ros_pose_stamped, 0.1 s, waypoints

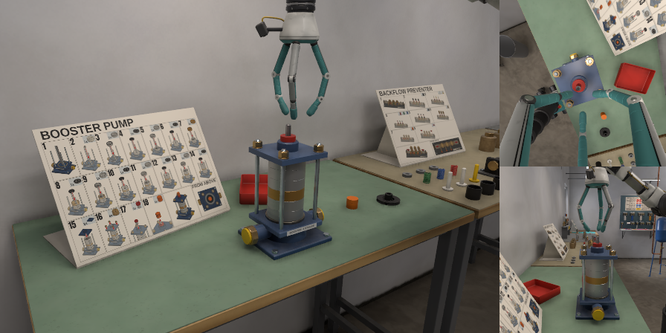R 489 186 299, -1 0 -100, 58 -82 0, 46, tips 0 -29 200, 26 15 199, -26 15 199. Camera -149 811 458, 75 -58 -31, -61 -79 1
pose: {position: {x: 0.4888, y: 0.1861, z: 0.2995}, orientation: {x: 0.953, y: 0.303, z: -0.003, w: 0.000}}
gripper: {position: 0.0460}
thumb: {thumb_x: 0.0000, thumb_y: -0.0291, thumb_z: 0.1997}
index: {index_x: 0.0256, index_y: 0.0145, index_z: 0.1994}
middle: {middle_x: -0.0256, middle_y: 0.0149, middle_z: 0.1992}

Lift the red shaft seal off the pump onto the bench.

pose: {position: {x: 0.4869, y: 0.2094, z: 0.2668}, orientation: {x: 0.952, y: 0.305, z: -0.002, w: -0.003}}
gripper: {position: 0.0459}
thumb: {thumb_x: 0.0000, thumb_y: -0.0292, thumb_z: 0.1996}
index: {index_x: 0.0257, index_y: 0.0145, index_z: 0.1993}
middle: {middle_x: -0.0257, middle_y: 0.0150, middle_z: 0.1991}
